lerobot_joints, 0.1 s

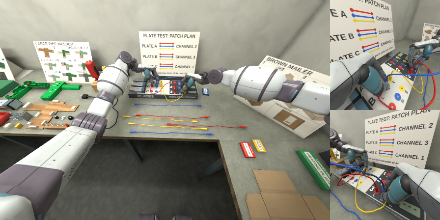R joints 106 47 -93 90 94 -26 33, 825 -86 850, -13 58 -80, 97 25 2, 0, tips 21 45 153, 24 70 154, 9 56 78. L joints 79 17 -21 61 72 -83 -10, 880 96 855, -37 -48 -79, -81 58 2, 0, tips 22 -45 153, 25 -70 155, 9 -56 79. Torso joints 408. Base. Camera 218 3 1354, 63 3 -77, 4 -100 0
{"right_j1.pos": 105.5, "right_j2.pos": 46.8, "right_j3.pos": -93.5, "right_j4.pos": 90.1, "right_j5.pos": 93.7, "right_j6.pos": -26.4, "right_j7.pos": 33.1, "right_grip.pos": 0, "right_thumb_x.pos": 20.8, "right_thumb_y.pos": 44.7, "right_thumb_z.pos": 152.6, "right_index_x.pos": 24.3, "right_index_y.pos": 70.1, "right_index_z.pos": 154.4, "right_middle_x.pos": 8.6, "right_middle_y.pos": 56.1, "right_middle_z.pos": 78.2, "left_j1.pos": 78.8, "left_j2.pos": 17.0, "left_j3.pos": -20.9, "left_j4.pos": 61.2, "left_j5.pos": 72.3, "left_j6.pos": -82.6, "left_j7.pos": -9.6, "left_grip.pos": 0, "left_thumb_x.pos": 22.4, "left_thumb_y.pos": -44.7, "left_thumb_z.pos": 152.7, "left_index_x.pos": 24.7, "left_index_y.pos": -70.2, "left_index_z.pos": 154.8, "left_middle_x.pos": 8.9, "left_middle_y.pos": -56.0, "left_middle_z.pos": 78.9, "t1.pos": 407.6, "forward.pos": 0.0, "left.pos": 0.0, "turn_left.pos": 0.0}

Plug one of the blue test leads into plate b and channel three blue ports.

{"right_j1.pos": 104.4, "right_j2.pos": 46.1, "right_j3.pos": -93.4, "right_j4.pos": 88.7, "right_j5.pos": 94.1, "right_j6.pos": -26.1, "right_j7.pos": 31.8, "right_grip.pos": 0, "right_thumb_x.pos": 24.0, "right_thumb_y.pos": 67.6, "right_thumb_z.pos": 144.5, "right_index_x.pos": 28.2, "right_index_y.pos": 48.7, "right_index_z.pos": 145.6, "right_middle_x.pos": 8.6, "right_middle_y.pos": 56.2, "right_middle_z.pos": 78.2, "left_j1.pos": 78.9, "left_j2.pos": 16.5, "left_j3.pos": -20.9, "left_j4.pos": 58.9, "left_j5.pos": 72.4, "left_j6.pos": -82.0, "left_j7.pos": -11.4, "left_grip.pos": 0, "left_thumb_x.pos": 23.6, "left_thumb_y.pos": -68.1, "left_thumb_z.pos": 143.9, "left_index_x.pos": 28.5, "left_index_y.pos": -46.4, "left_index_z.pos": 144.8, "left_middle_x.pos": 8.9, "left_middle_y.pos": -56.1, "left_middle_z.pos": 78.9, "t1.pos": 406.7, "forward.pos": -0.1, "left.pos": 0.0, "turn_left.pos": 0.0}
